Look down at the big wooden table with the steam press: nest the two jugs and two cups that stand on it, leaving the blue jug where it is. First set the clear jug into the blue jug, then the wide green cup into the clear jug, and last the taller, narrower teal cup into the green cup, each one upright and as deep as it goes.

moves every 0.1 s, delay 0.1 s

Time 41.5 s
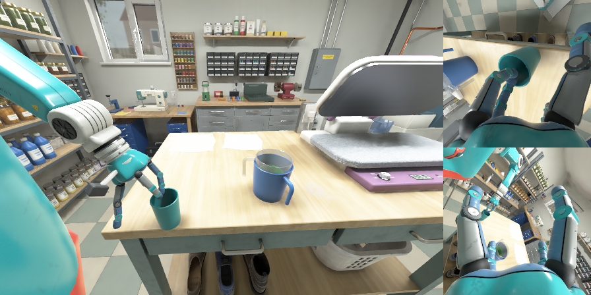C528 R563479271407507536535490593126t500427623i572500623m500572623r428500623e603519195 L458570315547588502440533427090t500595609i508500624m500491624r407500612e380473312

L500516500
L500511500
L500507499
L500503499
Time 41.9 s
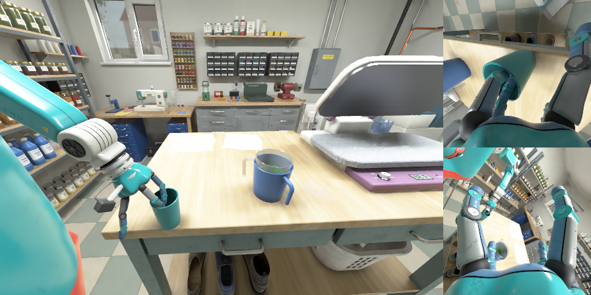C528 R563479271407507536535490593126t500427623i572500623m500572623r428500623e603519195 L457579315547588502440533427090t500595609i508500624m500491624r407500612e379482311

hold
hold
Li508500500m500492500
hold
Li510500501m500490502
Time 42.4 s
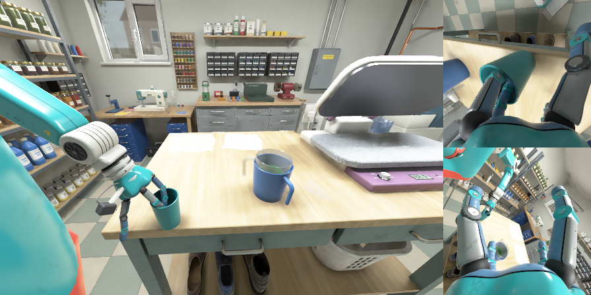C528 R563479271407507536535490593126t500427623i572500623m500572623r428500623e603519195 L457580315547588502440533427091t500595609i509500624m500491624r407500612e379483310

L499499500i518500505m500482505
Li518500505m500482505
Li518500504m500482504
Li518500504m500481504
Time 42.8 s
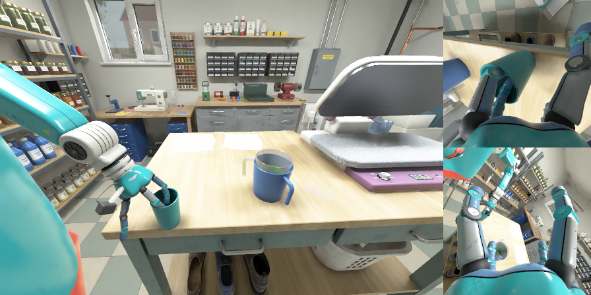C528 R563479271407507536535490593126t500427623i572500623m500572623r428500623e603519195 L457579315547588502440534427098t500595609i516500625m500483626r407500612e379483311

Li519500504
Lt500499501m500481504
Li519500504m500481503
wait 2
L500492501
L501483504
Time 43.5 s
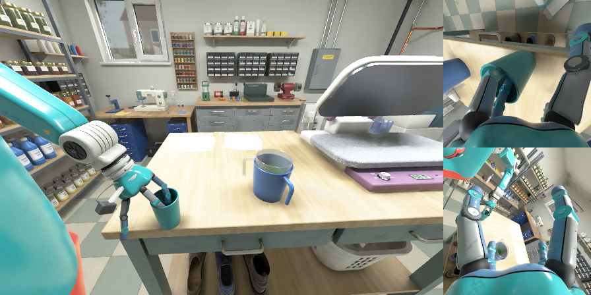C528 R563479271407507536535490593126t500427623i572500623m500572623r428500623e603519195 L457579315547588502440533427101t500594610i519500628m500480628r407500612e379483311

L508475515
L515470525
L519467528500497500500
L520464525500493501500
